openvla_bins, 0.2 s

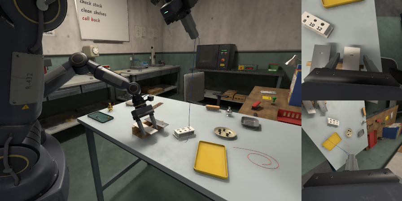R 137 -211 471, 56 67 49, 62 -73 28, 0. L -5 149 757, 36 93 -7, -71 23 -67, 74. Base. Camera 425, -2 -95 -31

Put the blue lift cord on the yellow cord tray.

151 135 114 126 132 120 0 122 113 129 128 128 128 171 128 128 128
